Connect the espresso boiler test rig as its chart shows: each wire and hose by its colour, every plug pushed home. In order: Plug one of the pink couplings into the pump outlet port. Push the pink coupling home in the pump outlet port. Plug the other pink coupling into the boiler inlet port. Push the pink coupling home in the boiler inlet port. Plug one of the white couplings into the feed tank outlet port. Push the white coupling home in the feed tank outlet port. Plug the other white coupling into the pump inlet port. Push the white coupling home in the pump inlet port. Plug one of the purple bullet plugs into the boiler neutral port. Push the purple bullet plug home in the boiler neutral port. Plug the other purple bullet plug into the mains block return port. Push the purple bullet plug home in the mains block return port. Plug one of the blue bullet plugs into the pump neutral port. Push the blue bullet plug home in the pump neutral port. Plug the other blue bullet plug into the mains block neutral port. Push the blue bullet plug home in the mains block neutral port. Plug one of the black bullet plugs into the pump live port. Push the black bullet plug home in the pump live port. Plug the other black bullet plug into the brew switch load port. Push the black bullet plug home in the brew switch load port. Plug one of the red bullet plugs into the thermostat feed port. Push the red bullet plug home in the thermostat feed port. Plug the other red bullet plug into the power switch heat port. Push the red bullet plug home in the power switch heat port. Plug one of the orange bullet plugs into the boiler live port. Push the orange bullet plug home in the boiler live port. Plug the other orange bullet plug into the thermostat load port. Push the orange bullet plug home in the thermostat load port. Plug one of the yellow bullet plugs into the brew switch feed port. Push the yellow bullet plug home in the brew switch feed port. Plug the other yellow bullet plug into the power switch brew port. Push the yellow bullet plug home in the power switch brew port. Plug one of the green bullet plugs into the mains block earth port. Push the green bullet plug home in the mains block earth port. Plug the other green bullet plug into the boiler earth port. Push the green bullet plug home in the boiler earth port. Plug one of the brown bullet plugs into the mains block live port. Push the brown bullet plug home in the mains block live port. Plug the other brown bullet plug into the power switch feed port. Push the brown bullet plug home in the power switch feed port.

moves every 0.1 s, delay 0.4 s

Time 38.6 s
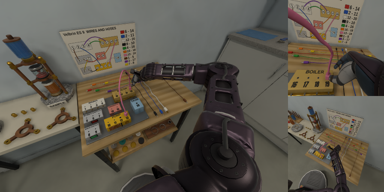C547 R482606377450587497494500600013t512522605i513558606m505536562r491534555l482534549e566558326 E461547

R501473499502500478500e476479510
R502477497501500481500e480476507
R505484491501500487500e491480502
R508494484e506488496
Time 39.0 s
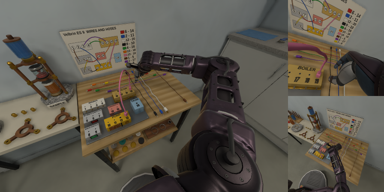C547 R487598377471596498493500600014t512521605i513558605m505537562r491534555l482533550e563554328 E461547

R511499479e513490493
R511500477e514490492
R509499478e513491492
R506500483e509493494
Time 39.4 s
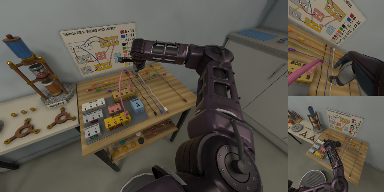C547 R490589376499600500493500600014t512521605i513558605m505537562r491534555l482533550e557546330 E461547

R503500490
hold
hold
hold
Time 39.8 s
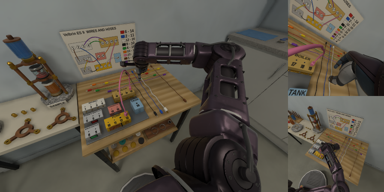C547 R494589368500600501493499600014t512521605i513558605m505537562r491534555l482533550e562542327 E461547

B502499498
B510492492
B521483482
B529475475
B529476475
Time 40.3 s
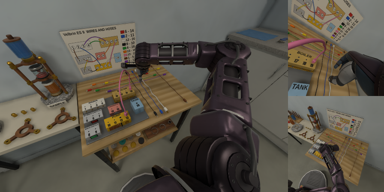C547 R495589366500600500493500600014t512521605i513558605m505537562r491534555l482533550e563541327 E461547

B520483483
B511492491
B513491489
B523484481
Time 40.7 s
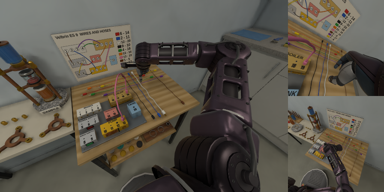C547 R495588366500600501493499600014t512521605i513558605m505537562r491534555l482533550e563542327 E461547

B531478475
B529479477
B519487485
B511493491
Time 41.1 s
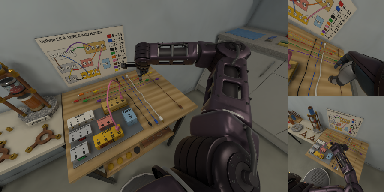C547 R494588365500600501493499600014t512521605i513558605m505537562r491534555l482533550e563541328 E461547

B515491488
B526484480
B533480475
B530482478
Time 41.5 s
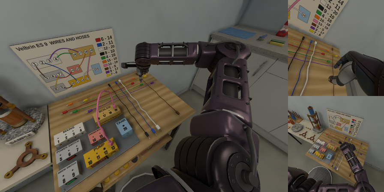C548 R495590365500600499493501600014t512521605i513558605m505537562r491534555l482533550e563541324 E461547

B518490487
hold
hold
hold
